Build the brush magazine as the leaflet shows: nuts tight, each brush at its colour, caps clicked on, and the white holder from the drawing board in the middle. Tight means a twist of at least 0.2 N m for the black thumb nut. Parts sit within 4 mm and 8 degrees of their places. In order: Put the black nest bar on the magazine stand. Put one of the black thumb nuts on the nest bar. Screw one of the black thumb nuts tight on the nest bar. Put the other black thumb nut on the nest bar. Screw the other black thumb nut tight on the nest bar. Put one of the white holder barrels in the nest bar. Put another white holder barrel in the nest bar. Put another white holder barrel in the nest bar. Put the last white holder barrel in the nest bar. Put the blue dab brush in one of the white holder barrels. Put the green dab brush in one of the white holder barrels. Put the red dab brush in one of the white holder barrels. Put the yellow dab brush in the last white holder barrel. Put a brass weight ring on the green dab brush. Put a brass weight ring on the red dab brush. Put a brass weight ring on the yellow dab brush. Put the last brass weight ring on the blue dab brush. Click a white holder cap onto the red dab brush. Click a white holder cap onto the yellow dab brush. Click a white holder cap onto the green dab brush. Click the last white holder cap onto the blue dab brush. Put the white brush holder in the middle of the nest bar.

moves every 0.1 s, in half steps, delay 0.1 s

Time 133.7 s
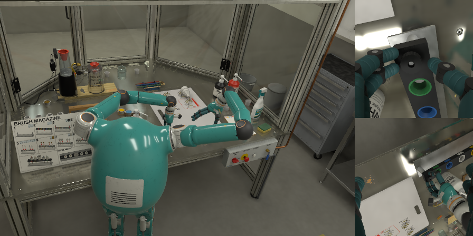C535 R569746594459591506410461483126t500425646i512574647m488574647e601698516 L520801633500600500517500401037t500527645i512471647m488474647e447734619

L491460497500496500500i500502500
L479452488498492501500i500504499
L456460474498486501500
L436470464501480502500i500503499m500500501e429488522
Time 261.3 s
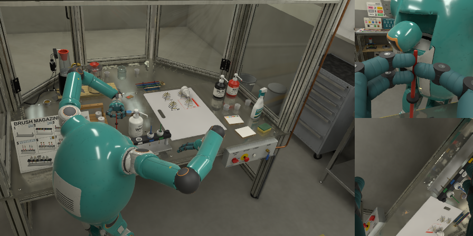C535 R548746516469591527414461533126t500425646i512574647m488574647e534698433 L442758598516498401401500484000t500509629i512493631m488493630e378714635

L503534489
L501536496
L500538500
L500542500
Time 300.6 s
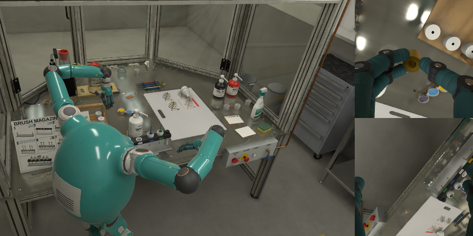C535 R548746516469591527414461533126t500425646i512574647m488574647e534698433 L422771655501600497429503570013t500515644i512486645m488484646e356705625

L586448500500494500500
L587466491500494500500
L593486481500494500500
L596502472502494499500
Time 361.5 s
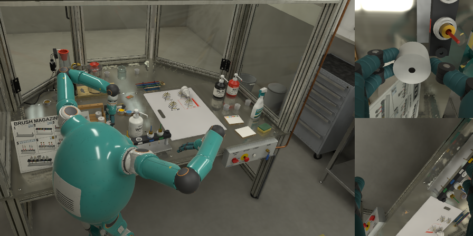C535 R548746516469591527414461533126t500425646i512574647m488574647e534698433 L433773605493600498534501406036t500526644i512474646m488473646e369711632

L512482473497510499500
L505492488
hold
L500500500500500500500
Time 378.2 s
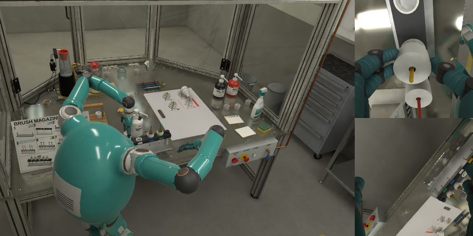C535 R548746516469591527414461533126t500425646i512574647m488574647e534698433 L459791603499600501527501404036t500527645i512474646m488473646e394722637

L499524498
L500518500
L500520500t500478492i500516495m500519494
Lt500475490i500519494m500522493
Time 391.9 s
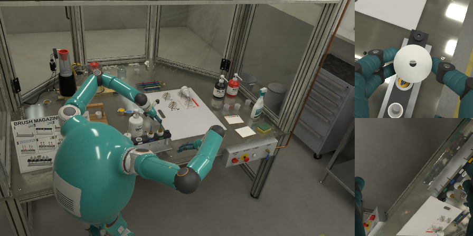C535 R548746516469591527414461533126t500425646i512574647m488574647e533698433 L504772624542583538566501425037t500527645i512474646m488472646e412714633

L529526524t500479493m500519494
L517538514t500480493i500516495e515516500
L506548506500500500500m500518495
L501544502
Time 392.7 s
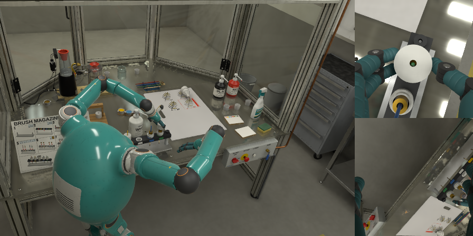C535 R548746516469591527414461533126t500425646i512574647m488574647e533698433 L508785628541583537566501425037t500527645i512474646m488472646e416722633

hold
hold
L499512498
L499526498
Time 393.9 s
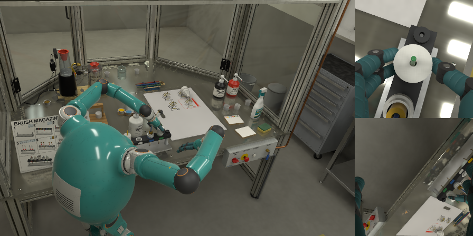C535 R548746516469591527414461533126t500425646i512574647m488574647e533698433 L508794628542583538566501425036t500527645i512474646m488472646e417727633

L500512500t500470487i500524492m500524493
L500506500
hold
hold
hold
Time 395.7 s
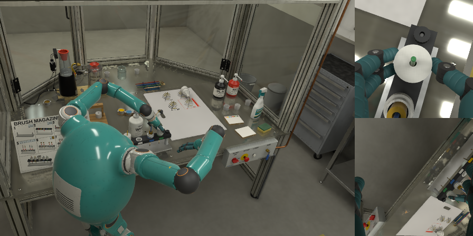C535 R548746516469591527414461533126t500425646i512574647m488574647e533698433 L508793628541583537566501425038t500527645i512473647m488471646e416727633

Lt500503500i500497500m500497500
Lt500503500i500497500m500496500
Lt500507500i500493500m500493500
Lm500496500
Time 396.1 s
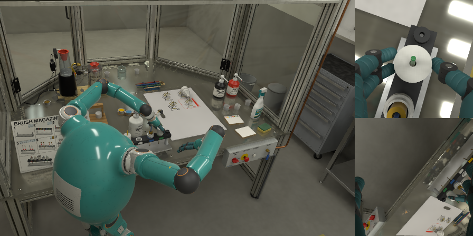C535 R548746516469591527414461533126t500425646i512574647m488574647e533698433 L508793628541583537566501425045t500531645i512470647m488468646e417727633

Lm500497500
hold
hold
L494488494
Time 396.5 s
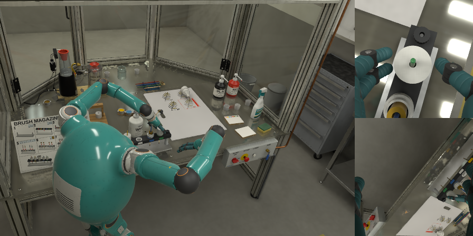C535 R548746516469591527414461533126t500425646i512574647m488574647e533698433 L508793628541583537566501425055t500536645i512465647m488464646e416727633

L486474488
L477456482
L470446478
L462442491501496502500e471454501
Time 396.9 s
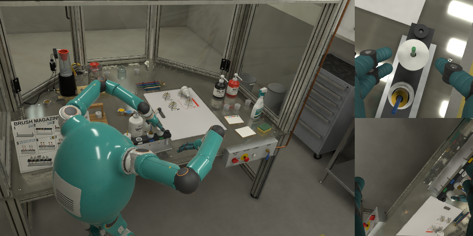C535 R548746516469591527414461533126t500425646i512574647m488574647e533698433 L504786625542583537566501425055t500536645i512465647m488464646e414724634

L451448511503492503500t500502500i500498500m500499500
L442454535506486505500
L435458552506482506500i500499500
L432458562506480506500
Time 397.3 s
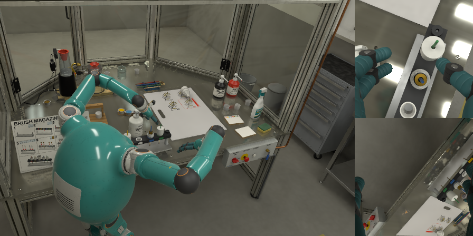C535 R548746516469591527414461533126t500425646i512574647m488574647e533698433 L491774631535583544573506431057t500538645i512463647m488464646e403713634

L430460562508480506500
L430460562509480503500
L430460562509480503500e441474494
L430460562509480503500e443474491
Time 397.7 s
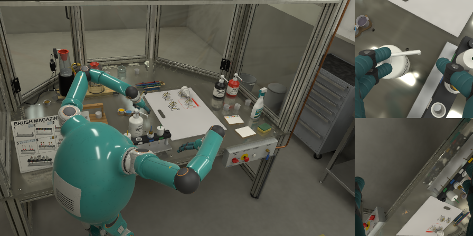C535 R548746516469591527414461533126t500425646i512574647m488574647e533698433 L475765645526580554582512444058t500538645i512463647m488464646e389708634

L430462562509480503500e444480490
L428474557509480501500
L426488551508482499500
L421512542506484498500
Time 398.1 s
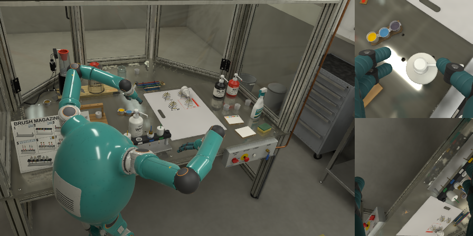C535 R548746516469591527414461533126t500425646i512574647m488574647e533698433 L459759658517577562589515457058t500538645i512463647m488464646e376706632

L419532534501484497500
L417546529501484496500
L416552527500486494500
L416554525498486494500
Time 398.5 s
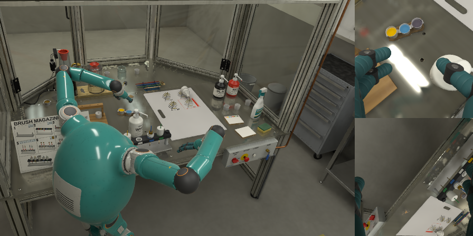C535 R548746516469591527414461533126t500425646i512574647m488574647e533698433 L441768664512576564594513467058t500538645i512463647m488464646e360710629

L416552525498486494500e436510470
L416554525500486494500
L416554525500486494500
L416556525498486494500
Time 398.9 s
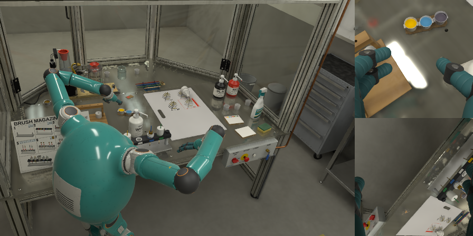C535 R548746516469591527414461533126t500425646i512574647m488574647e533698433 L422780670509576565597508477058t500538645i512463647m488464646e346713622

L414554525498486494500
L414554525499486492500
L417552524500486494500
L427546521500486494500
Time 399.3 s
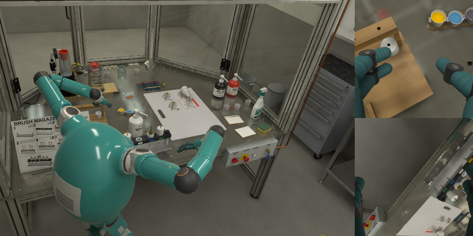C535 R548746516469591527414461533126t500425646i512574647m488574647e533698433 L405790675506576565599503486058t500538645i512463647m488464646e338714616

L437540518501488496500
L456528512501492497500
L473518509499496498500
L489508504
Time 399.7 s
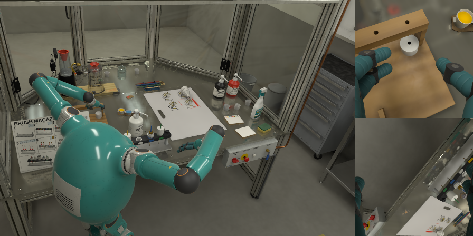C535 R548746516469591527414461533126t500425646i512574647m488574647e533698433 L393798678504576565600500494058t500538645i512463647m488464646e333715612

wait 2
L500498500
L500500500
L499510504
L501522508
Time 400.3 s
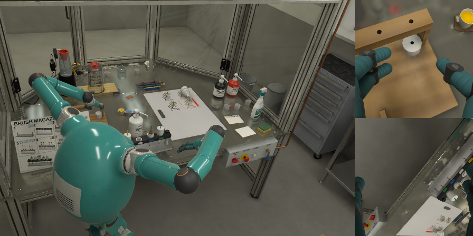C535 R548746516469591527414461533126t500425646i512574647m488574647e533698433 L392799679504576565600500494058t500538645i512463647m488464646e333715612

L500538513
L499554517
L497564524e526526529
L498566526e529528531
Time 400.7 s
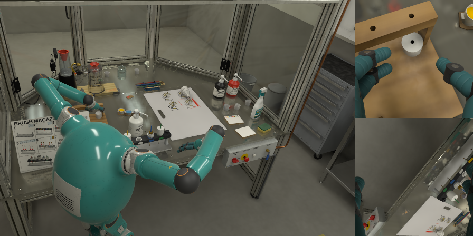C535 R548746516469591527414461533126t500425646i512574647m488574647e534698433 L392808682503576565600500494058t500538645i512463647m488464646e337720617

L500554534502500499500
L501550535
L502532539
L501526531
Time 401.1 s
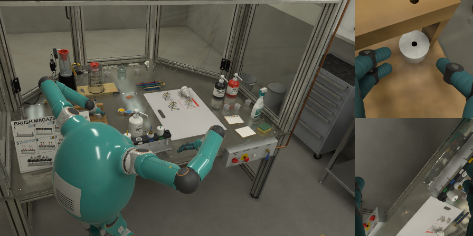C535 R548746516469591527414461533126t500425646i512574647m488574647e533698433 L392820689504576565600500494058t500538645i512463647m488464646e343726622

L500516521
L502508512t500496500i500504500m500504500
L500504506t500488500i500512500m500512500
Li500512500
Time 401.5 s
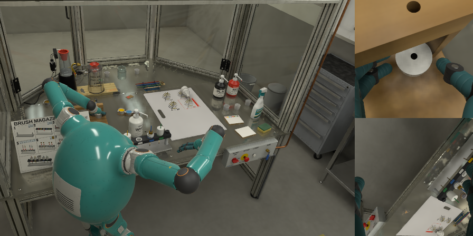C535 R548746516469591527414461533126t500425646i512574647m488574647e533698433 L392823694504576565600500494054t500537645i512465647m488465646e345728624

Lt500499500i500501500m500501500
Lt500491498i500507498m500506499
Lt500479493i500516495m500515496
Lt500467486i500527491m500526491
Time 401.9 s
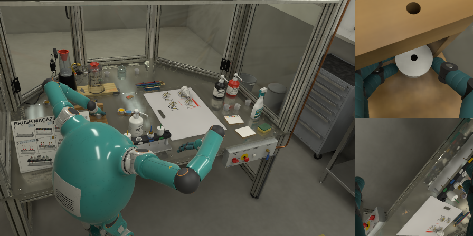C535 R548746516469591527414461533126t500425646i512574647m488574647e533698433 L392823694504576565600500494040t500529645i512471646m488472646e345728624

hold
L501496496t500469487i500527491m500525492
L498490488
L498482480
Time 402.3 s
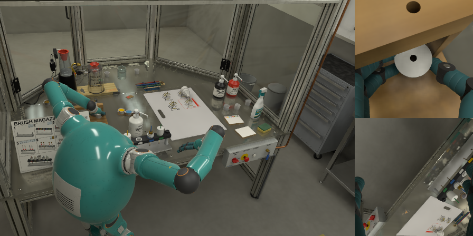C535 R548746516469591527414461533126t500425646i512574647m488574647e533698433 L392823693504576565600500494036t500527644i512472646m488474646e344728623

L500476473
L511468463494502500500
L525458454487504500500
L546450447480508502500
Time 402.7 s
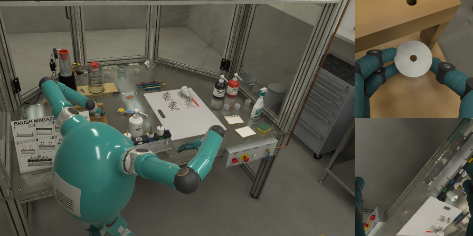C535 R548746516469591527414461533126t500425646i512574647m488574647e533698433 L394816686504577563600500493036t500527644i512473646m488474646e341723620

L563448442473510502500
L572448441469512501500
L572448443469514501500e522472510
L572448443468514500500
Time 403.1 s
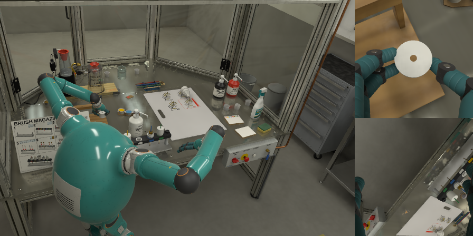C535 R548746516469591527414461533126t500425646i512574647m488574647e533698433 L407806673508588546599499486036t500527644i512473646m488474646e343717621

L572448443468514500500
L574450441475514500500
L574452441482512497500
L572456437492510496500
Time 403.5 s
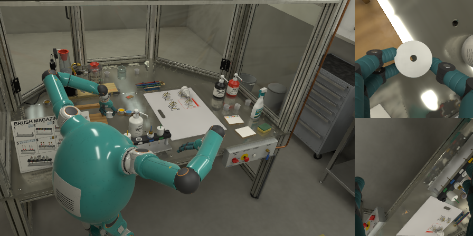C535 R548746516469591527414461533126t500425646i512574647m488574647e534698433 L423794660512595527597495476036t500527644i512473646m488474646e349713624

L574460435503510497500e537484518
R500500500 L573464433513508496500e544484520
L574468430517506495500e555488522
L575466432520506496500e565486526
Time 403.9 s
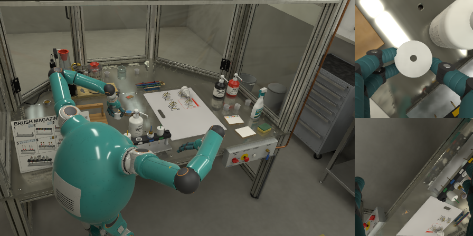C535 R548746516469591527414461533126t500425646i512574647m488574647e534698433 L439786645517594531595493470036t500527644i512473646m488474646e359711628

L573466433522508495500
L574470430522508495500
L575466432522506495500
L575466432522506495500e621480510
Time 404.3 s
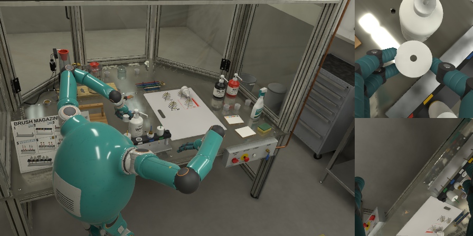C535 R548746516469591527414461533126t500425646i512574647m488574647e534698433 L454779632521588543593495464036t500527644i512473646m488474646e373709632

L573468433522506495500e627476497
L565474440520506498500e618480488
L555474449516504499500
L539484464510502499500
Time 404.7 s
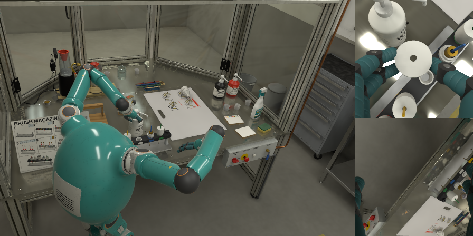C535 R548746516469591527414461533126t500425646i512574647m488574647e533698433 L471771617526578557591499459036t500527644i512473646m488474646e405703631

L522492478506502498500
L510494491504502499500
hold
L500500500
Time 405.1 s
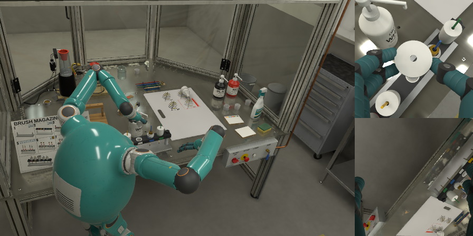C535 R548746516469591527414461533126t500425646i512574647m488574647e533698433 L475769613527575560591500458036t500527644i512473646m488474646e410703629

hold
hold
hold
L501500502
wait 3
L514502504
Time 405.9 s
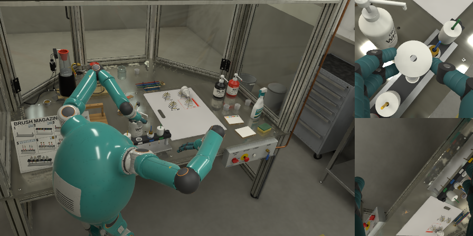C535 R548746516469591527414461533126t500425646i512574647m488574647e533698433 L476769613527576559591500458036t500527644i512473646m488474646e410703630

L528504510498500501500
L545508515497500503500
L555510520495500504500
L557512522
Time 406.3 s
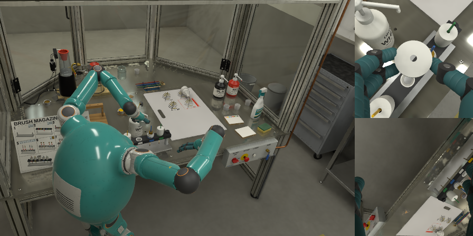C535 R548746516469591527414461533126t500425646i512574647m488574647e533698433 L483771616526577558591501458036t500527644i512473646m488474646e415705629

L552516519496500501500
L535532512
L519546507
L507550502e513524502
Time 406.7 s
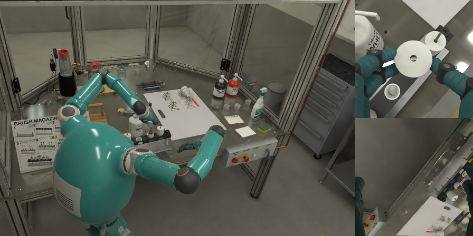C535 R548746516469591527414461533126t500425646i512574647m488574647e533698433 L492776619525579556591501458036t500527644i512473646m488474646e420710629

L502542499
L498530501500500500500
L498520501
L500508500
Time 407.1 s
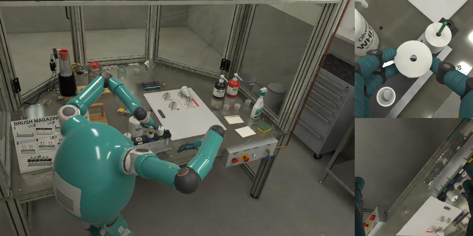C535 R548746516469591527414461533126t500425646i512574647m488574647e533698433 L493785619525579556591501458036t500527644i512473646m488474646e422714629

Lt500470488m500525491
hold
L500500500
L500502500
L500514500
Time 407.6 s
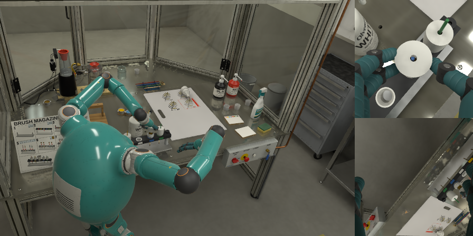C535 R548746516469591527414461533126t500425646i512574647m488574647e533698433 L493785619525579556591501458036t500527645i512473646m488474646e422714629

L500524500
L500530500
L500530500
L499528498
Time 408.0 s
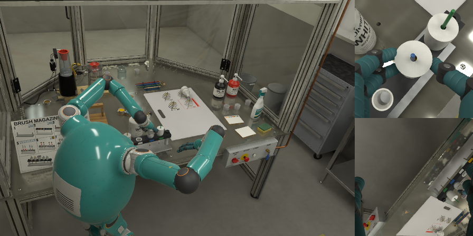C535 R548746516469591527414461533126t500425646i512574647m488574647e534698433 L493791619525579556591501458036t500527645i512473646m488474646e423718629

L499524498
L497526499
L497530499t500469487i500525492m500523493
L497530499
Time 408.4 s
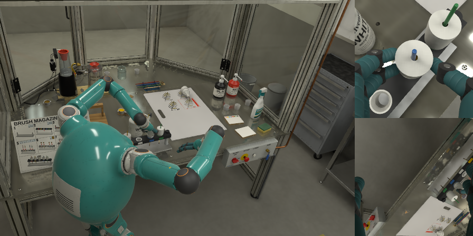C535 R548746516469591527414461533126t500425646i512574647m488574647e534698433 L493792619526578558591501458036t500527645i512473646m488475645e424719629

hold
L501512502
L501506502
hold
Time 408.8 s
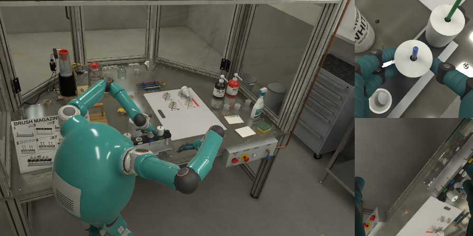C535 R548746516469591527414461533126t500425646i512574647m488574647e534698433 L492794619525578557591501458036t500527644i512472646m488474646e424720629

L501506502
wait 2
L503496501
L503486501
L503486501t500469487i500526491m500524492
